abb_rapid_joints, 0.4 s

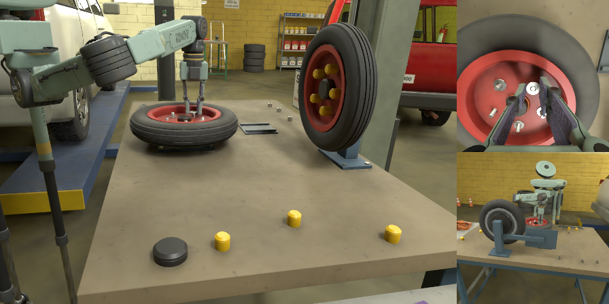R joints 34 105 -75 109 -71 100 -31, 636 172 101, 0 0 -100, 94 33 0, 24. Torso joints 618. Base. Camera 885 -872 357, -12 93 -35, 99 14 3
MoveAbsJ [34.2,104.7,-74.5,108.7,-70.8,99.6,-31.1], vmax, fine, tool0;
g_MoveTo 24.1;
Set_torso [617.6];
Set_base [0.0,0.0,0.0];

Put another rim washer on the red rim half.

MoveAbsJ [34.4,103.9,-75.5,109.6,-71.8,98.7,-30.8], vmax, fine, tool0;
g_MoveTo 18.0;
Set_base [0.0,-0.2,0.0];
